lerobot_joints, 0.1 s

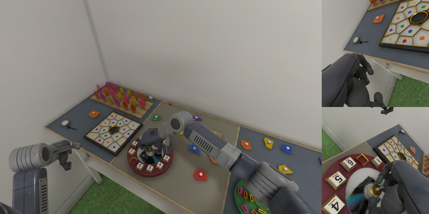R joints 6 55 -68 68 71 -63 -37, 481 97 815, 0 3 -100, 8 100 3, 18, tips 17 24 107, 17 70 108, 6 43 74, -10 41 66, -21 40 59. L joints 101 17 -68 114 16 -83 5, 384 413 839, 0 0 -100, -86 -50 0, 25, tips 16 -19 106, 16 -75 107, 6 -44 74, -10 -40 66, -21 -39 60. Torso joints 542. Base. Camera 116 -13 1413, 74 12 -66, 14 -99 -2
{"right_j1.pos": 6.0, "right_j2.pos": 54.9, "right_j3.pos": -67.6, "right_j4.pos": 67.7, "right_j5.pos": 71.1, "right_j6.pos": -62.5, "right_j7.pos": -37.2, "right_grip.pos": 19, "right_thumb_x.pos": 17.2, "right_thumb_y.pos": 23.7, "right_thumb_z.pos": 106.7, "right_index_x.pos": 17.1, "right_index_y.pos": 69.8, "right_index_z.pos": 107.5, "right_middle_x.pos": 6.4, "right_middle_y.pos": 43.4, "right_middle_z.pos": 74.4, "right_ring_x.pos": -9.8, "right_ring_y.pos": 40.6, "right_ring_z.pos": 65.6, "right_little_x.pos": -21.2, "right_little_y.pos": 39.6, "right_little_z.pos": 59.0, "left_j1.pos": 100.9, "left_j2.pos": 17.4, "left_j3.pos": -67.5, "left_j4.pos": 114.1, "left_j5.pos": 16.2, "left_j6.pos": -83.2, "left_j7.pos": 5.0, "left_grip.pos": 26, "left_thumb_x.pos": 16.1, "left_thumb_y.pos": -19.1, "left_thumb_z.pos": 106.2, "left_index_x.pos": 16.4, "left_index_y.pos": -74.8, "left_index_z.pos": 107.4, "left_middle_x.pos": 6.1, "left_middle_y.pos": -43.7, "left_middle_z.pos": 74.2, "left_ring_x.pos": -9.8, "left_ring_y.pos": -40.4, "left_ring_z.pos": 66.3, "left_little_x.pos": -21.2, "left_little_y.pos": -39.3, "left_little_z.pos": 59.6, "t1.pos": 541.5, "forward.pos": 0.0, "left.pos": 0.0, "turn_left.pos": 0.0}

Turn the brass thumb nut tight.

{"right_j1.pos": -2.0, "right_j2.pos": 60.6, "right_j3.pos": -63.6, "right_j4.pos": 51.3, "right_j5.pos": 86.2, "right_j6.pos": -73.9, "right_j7.pos": -68.0, "right_grip.pos": 12, "right_thumb_x.pos": 17.2, "right_thumb_y.pos": 28.7, "right_thumb_z.pos": 106.7, "right_index_x.pos": 17.1, "right_index_y.pos": 65.3, "right_index_z.pos": 107.5, "right_middle_x.pos": 6.5, "right_middle_y.pos": 43.4, "right_middle_z.pos": 74.5, "right_ring_x.pos": -9.8, "right_ring_y.pos": 40.6, "right_ring_z.pos": 65.6, "right_little_x.pos": -21.8, "right_little_y.pos": 39.7, "right_little_z.pos": 58.6, "left_j1.pos": 100.9, "left_j2.pos": 17.4, "left_j3.pos": -67.5, "left_j4.pos": 114.1, "left_j5.pos": 16.2, "left_j6.pos": -83.2, "left_j7.pos": 5.0, "left_grip.pos": 27, "left_thumb_x.pos": 15.9, "left_thumb_y.pos": -18.3, "left_thumb_z.pos": 106.6, "left_index_x.pos": 15.8, "left_index_y.pos": -74.7, "left_index_z.pos": 107.5, "left_middle_x.pos": 6.1, "left_middle_y.pos": -44.0, "left_middle_z.pos": 74.8, "left_ring_x.pos": -9.8, "left_ring_y.pos": -40.5, "left_ring_z.pos": 66.8, "left_little_x.pos": -21.4, "left_little_y.pos": -39.3, "left_little_z.pos": 60.0, "t1.pos": 541.5, "forward.pos": 0.0, "left.pos": 0.0, "turn_left.pos": 0.0}
